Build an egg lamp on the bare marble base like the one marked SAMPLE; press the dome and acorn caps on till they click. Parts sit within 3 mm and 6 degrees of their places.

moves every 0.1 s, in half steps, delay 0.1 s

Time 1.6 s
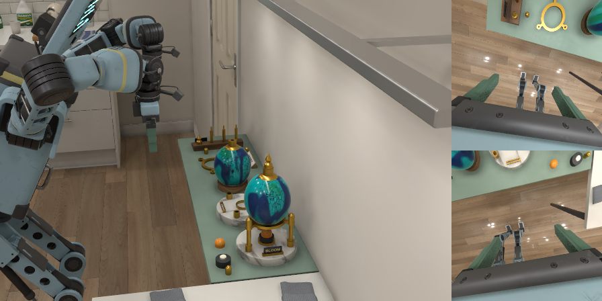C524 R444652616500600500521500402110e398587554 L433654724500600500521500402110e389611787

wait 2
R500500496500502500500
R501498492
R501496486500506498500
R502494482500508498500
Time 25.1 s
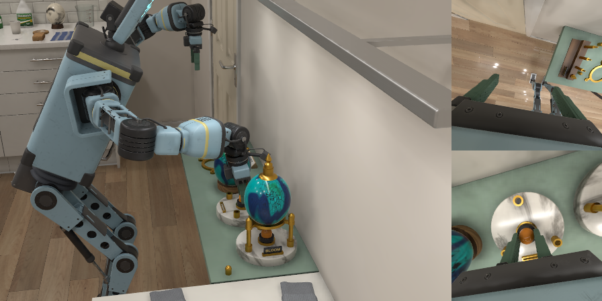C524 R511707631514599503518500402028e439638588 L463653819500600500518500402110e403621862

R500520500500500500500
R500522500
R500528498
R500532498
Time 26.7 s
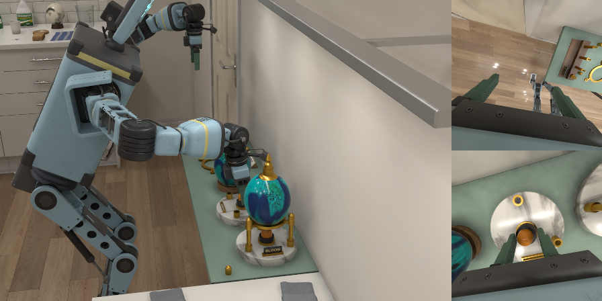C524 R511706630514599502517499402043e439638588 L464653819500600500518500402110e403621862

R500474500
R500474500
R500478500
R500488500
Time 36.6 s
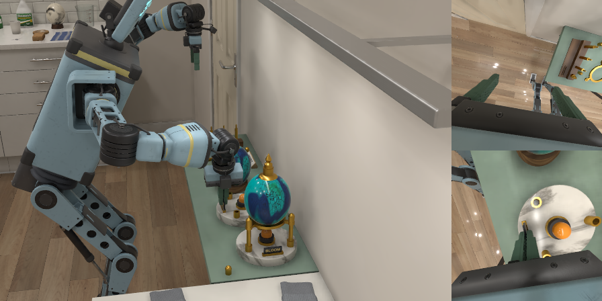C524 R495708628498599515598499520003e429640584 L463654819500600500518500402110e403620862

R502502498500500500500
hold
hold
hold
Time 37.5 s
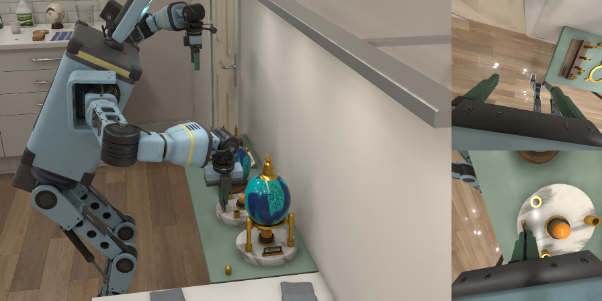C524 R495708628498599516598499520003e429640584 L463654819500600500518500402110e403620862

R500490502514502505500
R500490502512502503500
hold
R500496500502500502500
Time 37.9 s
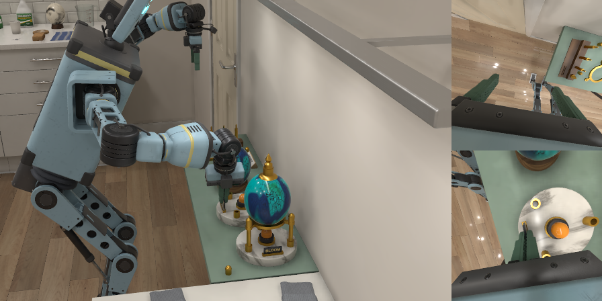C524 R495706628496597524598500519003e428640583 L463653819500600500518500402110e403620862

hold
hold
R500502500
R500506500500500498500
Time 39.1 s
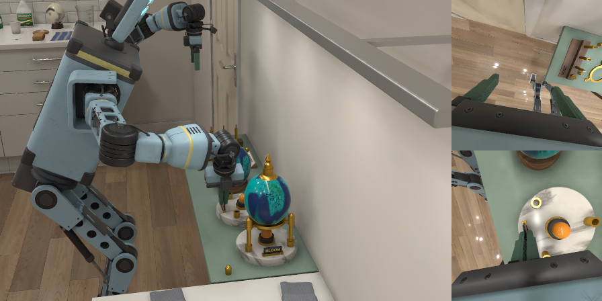C524 R495707628496597524598499520003e428640583 L463654819500600500518500402110e403620862

R499516494486502499500
R498518498484500498500
R498520500488500499500
R498518500494500499500
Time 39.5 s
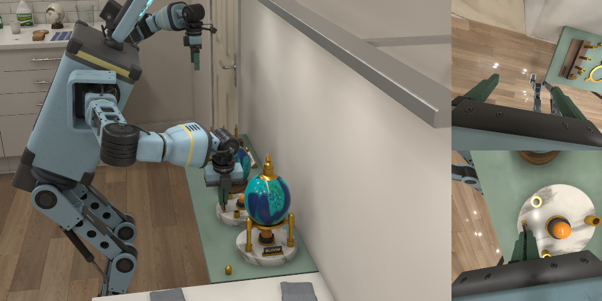C524 R495708628499599514598499519003e429640584 L463654819500600500518500402110e403620862

R498518500
R502502498
hold
hold
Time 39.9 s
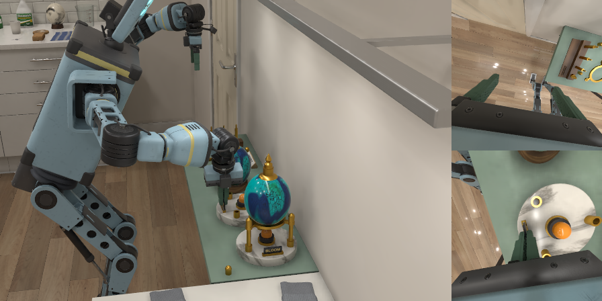C524 R495708627498599514598499520003e429640584 L464654819500600500518500402110e403620862

hold
hold
hold
R498498502506500501500
R498492502512502503500
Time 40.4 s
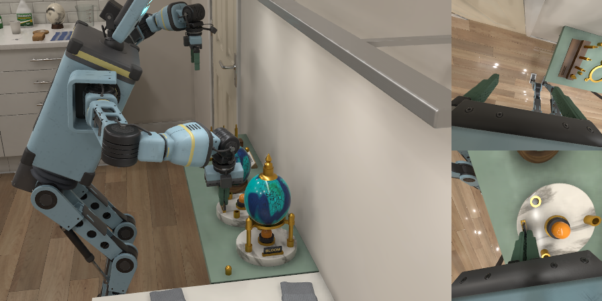C524 R495708628498599516598499520003e429640584 L464654819500600500518500402110e403620862

R500488502514502505500
R500488504514500505500
hold
hold
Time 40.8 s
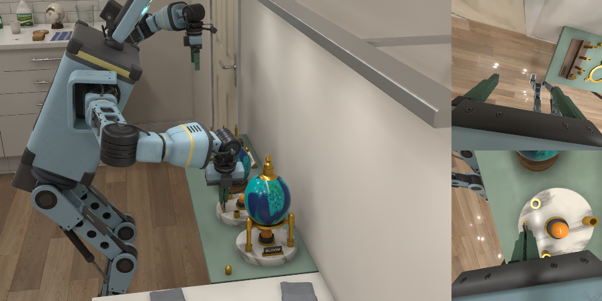C524 R495706628495597524598500519003e428640583 L464653819500600500518500402110e403620862

hold
hold
hold
R498502500
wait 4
R502504498
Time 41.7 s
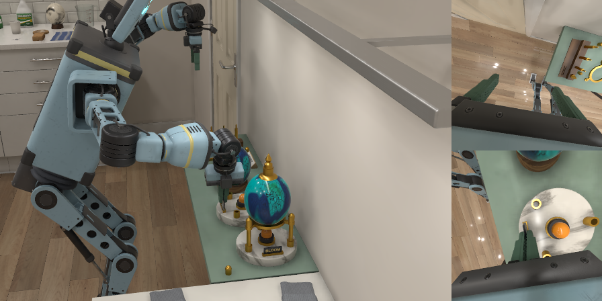C524 R495706628495597524598500519003e428640583 L464654819500600500518500402110e403620862

R502506498500500498500
R502508500
R498506500
R496504498
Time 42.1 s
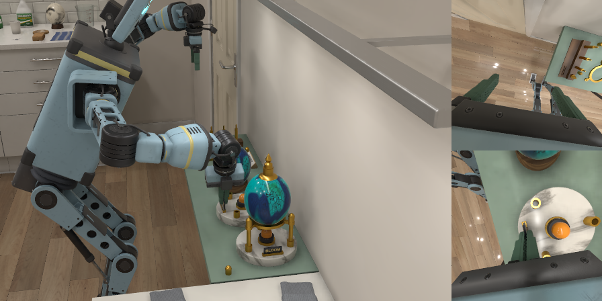C524 R495707628496597524598499519003e428640583 L463653819500600500518500402110e403620862

R494504495
R497506494
R501508494496500500500
R500508496490500499500
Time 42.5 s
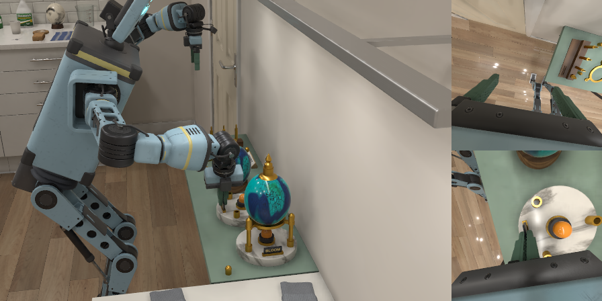C524 R494708627497597523598499519003e427640583 L464654819500600500518500402110e403620862

R502508500486500499500
R502510502486500499500
R502508502490500497500
hold
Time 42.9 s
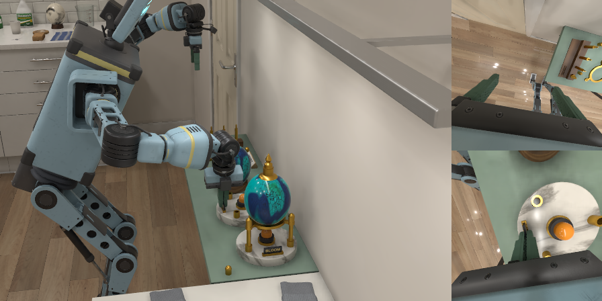C524 R495710627498599514598499519003e429641584 L463654819500600500518500402110e403620862

hold
R500502502500500500515
hold
hold
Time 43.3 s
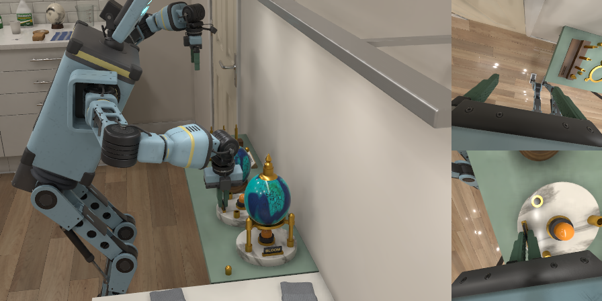C524 R494710628498599514598499519018e429641584 L464654819500600500518500402110e403620862

hold
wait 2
R500482498
R498460504500502502500
R487440529500506502500
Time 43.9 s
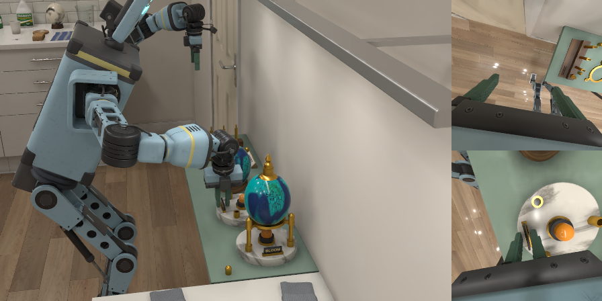C524 R495707627498599514598499519018e429640584 L464654819500600500518500402110e403620862

R474432556500512500500
R464444579498524502500
R459462592498532502503
R456474598498536502500
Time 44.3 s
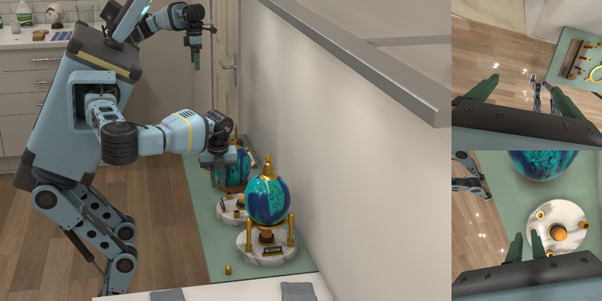C524 R488695641499599513600500506018e431639584 L463653819500600500518500402110e403620862

R456478596498540504500e542492518
R459480594498540504500e554490527
R463482593498540502503e561490534
R471486594498540502500
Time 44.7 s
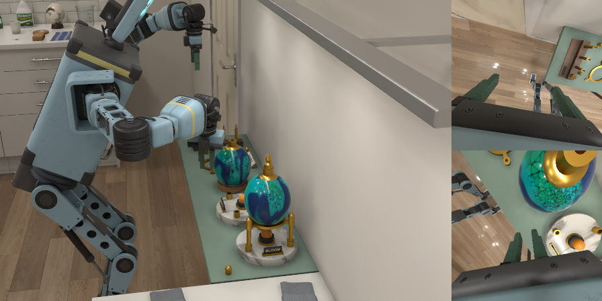C524 R479690661501599511598501478024e441637590 L463653819500600500518500402110e403620862

R479488590498540504500
R489492591498540504500
R497496592498538502500
R503500593498538502500e577490580
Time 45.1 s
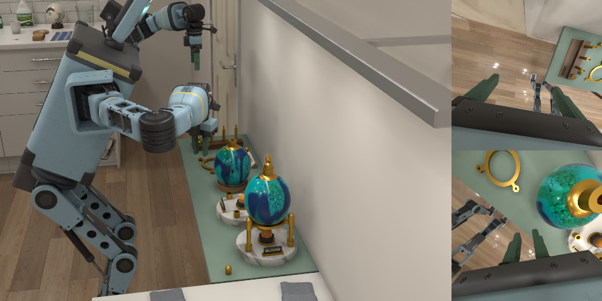C524 R475688681502600508587502451024e459636604 L463653819500600500518500402110e403620862

R505500595498540502504e572484587
R507500597498540502500
R509500597498540502500
R509500597498540502500
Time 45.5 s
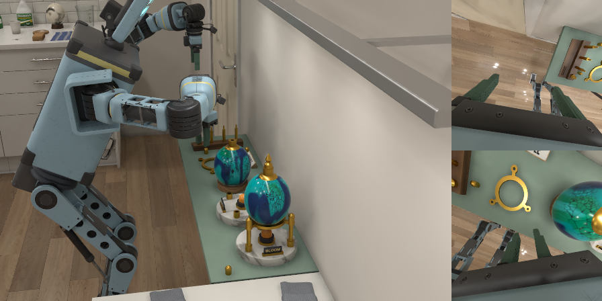C524 R477688704502600505567502425028e473634624 L464654819500600500518500402110e403620862

R509500597498538502500
R508502601500538502500e534496608
R510502605500540502500e526492609
R509502609498538502500
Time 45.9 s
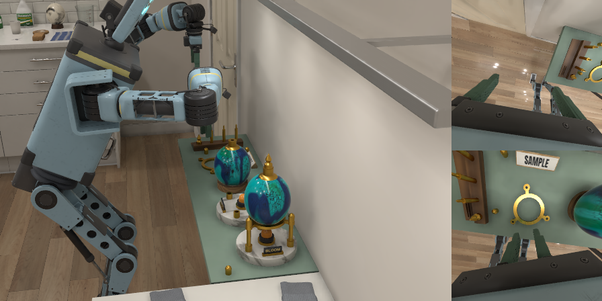C524 R478689723501600503546502411028e481633647 L464654819500600500518500402110e403620862

R511502610498536502500
R509510611498532502500
R510510607500526500500
R508518585500514498500e490506583
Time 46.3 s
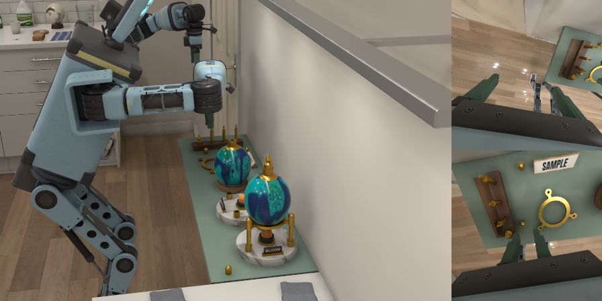C524 R480690747500600500522500402028e481634672 L464654819500600500518500402110e403620862

R508522559e490506559
R505516529
R501506508502500500500
R502500500
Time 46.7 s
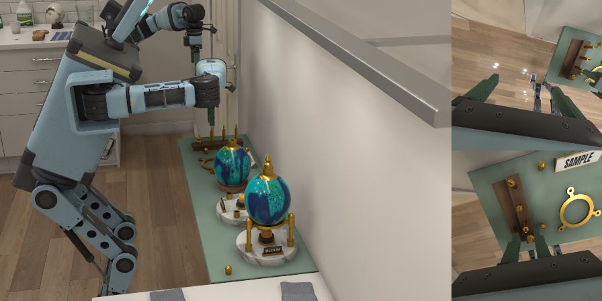C524 R481693757500600500518500402028e480635680 L464654819500600500518500402110e403620862

hold
R500502500
R500514498
R500528498
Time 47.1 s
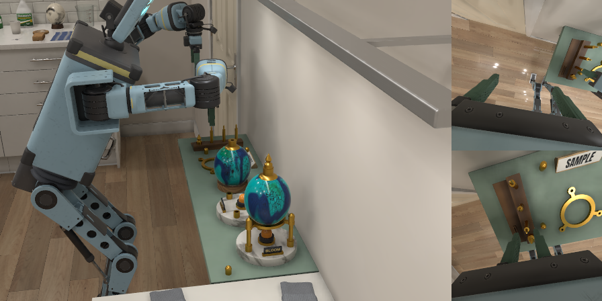C524 R481693758500600501517501402028e480636680 L463654819500600500518500402110e403620862

R500542500500500502500
R500550500
R500546500
R500534500
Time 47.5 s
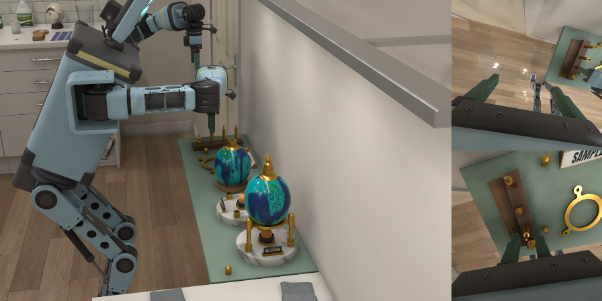C524 R481703757499600500517500402028e480642680 L464654819500600500518500402110e403620862

R500518500
hold
hold
R500500500500500500472
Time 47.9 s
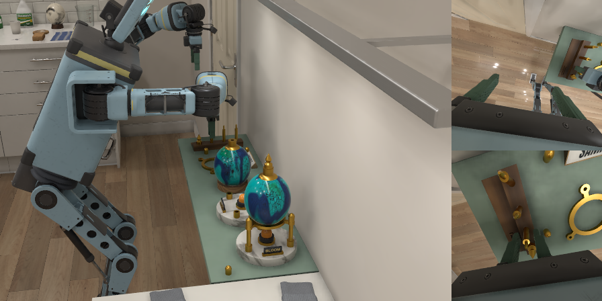C524 R481706757499600500517501402028e480643680 L463654819500600500518500402110e403620862

hold
hold
hold
hold
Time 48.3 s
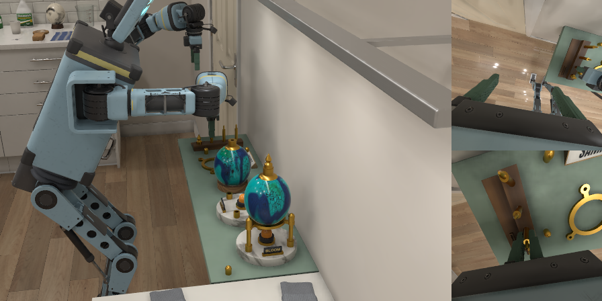C524 R481706757499600501517501402011e480643680 L464654819500600500518500402110e403620862

hold
R500474500
R502448496e503466494
R514428475e507454475
R527424450
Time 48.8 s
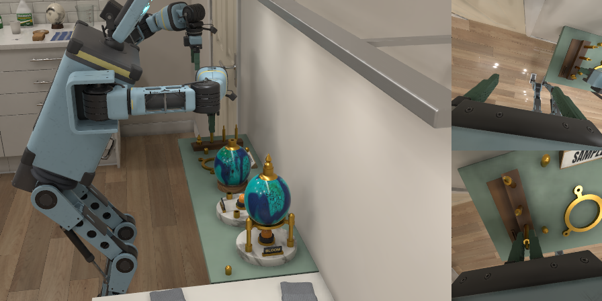C524 R482697755500600501518501402011e480637678 L463654819500600500518500402110e403620862

R537434427
R545448414
R549460408
R549462406e496476413
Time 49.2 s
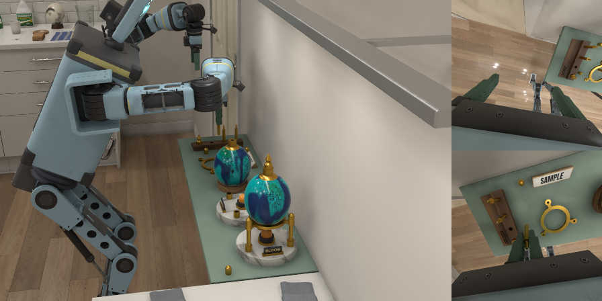C524 R492685738500600501518501402011e482632661 L464654819500600500518500402110e403620862

R549464406
R549464406
R550466404
R549466406
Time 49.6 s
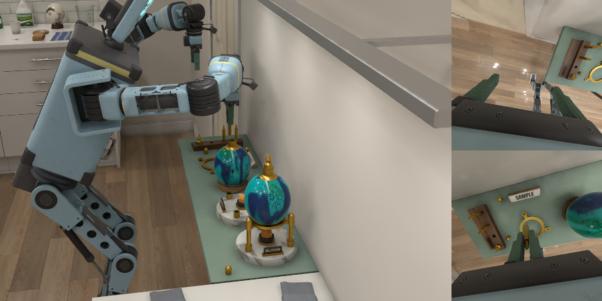C524 R502677718500600501518501402011e480629644 L464654819500600500518500402110e403620862

R549466406e480488434
R549466406e480484442
R550466404e479484448
R548470402
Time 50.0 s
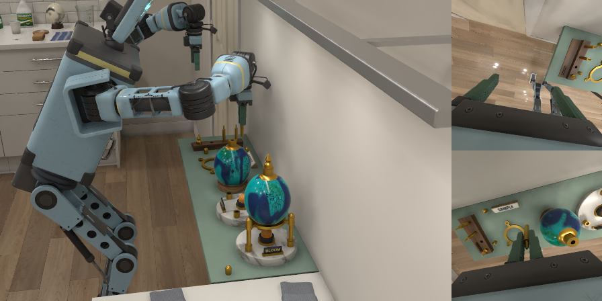C524 R513670698499600501518501402011e475626631 L463653819500600500518500402110e403620862

R542478400
R536490397
R528504396
R520522395
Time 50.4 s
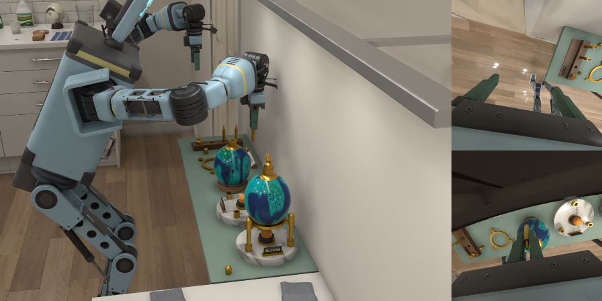C524 R521667675500600501518501402011e470627619 L464654819500600500518500402110e403620862

R516538397e465516444
R516550401e467520451
R515556405e472524459
R515560407e471522463
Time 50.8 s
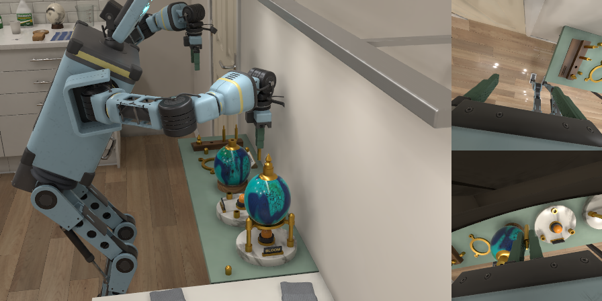C524 R525679651500600501518501402011e463632608 L464653819500600500518500402110e403620862

R515564409
R512564417
R508560435
R506546456
